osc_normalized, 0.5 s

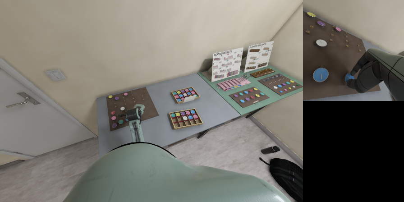R 543 -71 891, 2 -1 -100, 88 -48 2, 5, tips 20 38 149, 22 71 150, 8 53 77, -14 50 69. Base. Head -20 52. Camera 101 -26 1635, 58 -21 -79, -34 -94 0

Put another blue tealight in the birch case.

[-0.108, -0.243, 0.192, 0.000, -0.004, -0.065, 0.99, 0.000, 0.000, 0.000, 0.000, 0.000, 0.000, 0.000, 0.000, 0.000, 0.000, 0.014, -0.014, 0.000, 0.000, 0.000, 0.000, 0.000]
